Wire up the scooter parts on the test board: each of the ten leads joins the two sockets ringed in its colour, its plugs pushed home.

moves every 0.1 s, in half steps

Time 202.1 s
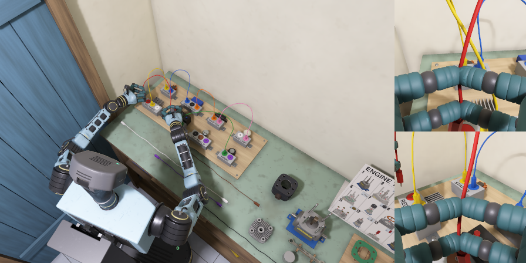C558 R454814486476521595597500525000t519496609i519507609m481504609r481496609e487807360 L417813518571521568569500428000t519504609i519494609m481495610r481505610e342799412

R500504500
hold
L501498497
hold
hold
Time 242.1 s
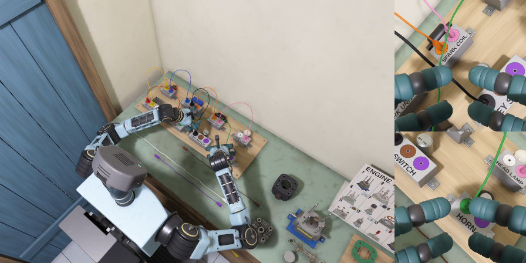C558 R518811418507577564599485508013t519485609i519515609m481515609r481486609e533797315 L491810459563574526503531405012t519514609i519486609m481485609r481515609e384797434

R596520386445468495500 L544522360499548559500
R594528387446460492500 L540530361501548558500
R591534389446454492500 L538534365500546556500e615470487
R585540395450450490500 L535540373501544554500e612472477
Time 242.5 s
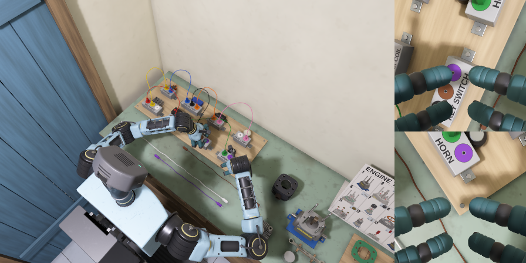C558 R534816399499592538593486535013t519485609i519515609m481515609r481486609e539789306 L498816436539591512467526409012t519514609i519486609m481485609r481515609e402793434

R576546399451446489500 L531546382500542552500e609474468
R568554406453444488500 L526552394501540549500
R561558414457444487500 L521556406500538547500
R550560427460448485500 L515558420500536543500
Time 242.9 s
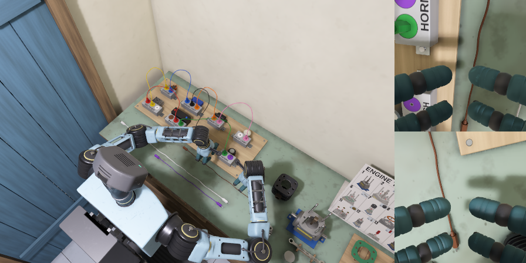C558 R546826383498599513575493565013t519485609i519515609m481515609r481486609e541784301 L503825418513599506441512421012t519514609i519486609m481485609r481515609e420789428

R540558438465454485500 L510556436500532538500
R527554457473468487500 L504552453500524530500
R518548470481480490500 L501548468499518521500
R509540482487490493500 L499540480501510511500
